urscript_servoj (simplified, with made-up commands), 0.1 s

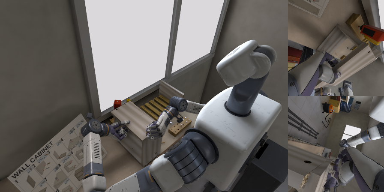R joints 23 26 -49 129 67 -54 -99, 357 94 278, 58 69 -44, -77 64 0, 0, tips 18 36 107, 19 53 108, 6 45 62, -10 43 56, -22 41 51. L joints 31 43 -35 98 102 -78 110, 480 103 249, -16 -99 1, -1 1 100, 11, tips 14 -31 124, 23 -56 124, 6 -57 124, -10 -43 56, -22 -42 51. Torso joints 919. Base. Camera -71 545 1031, 54 -55 -64, -69 -73 4
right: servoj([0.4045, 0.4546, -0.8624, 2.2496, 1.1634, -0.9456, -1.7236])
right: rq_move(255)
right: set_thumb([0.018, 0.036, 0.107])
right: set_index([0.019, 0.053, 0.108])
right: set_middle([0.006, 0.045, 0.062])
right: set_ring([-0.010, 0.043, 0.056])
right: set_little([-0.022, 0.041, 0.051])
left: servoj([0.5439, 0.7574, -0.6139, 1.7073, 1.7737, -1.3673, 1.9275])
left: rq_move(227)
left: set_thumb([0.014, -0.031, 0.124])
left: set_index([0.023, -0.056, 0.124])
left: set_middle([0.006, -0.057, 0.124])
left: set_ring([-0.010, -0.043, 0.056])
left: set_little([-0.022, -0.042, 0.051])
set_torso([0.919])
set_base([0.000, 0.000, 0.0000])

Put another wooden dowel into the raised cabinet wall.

right: servoj([0.4135, 0.4488, -0.8602, 2.2482, 1.1645, -0.9503, -1.7161])
right: set_thumb([0.018, 0.041, 0.104])
right: set_index([0.020, 0.049, 0.105])
right: set_ring([-0.010, 0.043, 0.057])
right: set_little([-0.022, 0.041, 0.052])
left: servoj([0.5410, 0.7575, -0.6169, 1.6964, 1.7691, -1.3705, 1.9185])
left: rq_move(255)
left: set_thumb([0.016, -0.061, 0.112])
left: set_index([0.022, -0.048, 0.121])
left: set_middle([0.006, -0.052, 0.122])
left: set_little([-0.021, -0.041, 0.051])
set_base([0.000, 0.000, 0.0002])
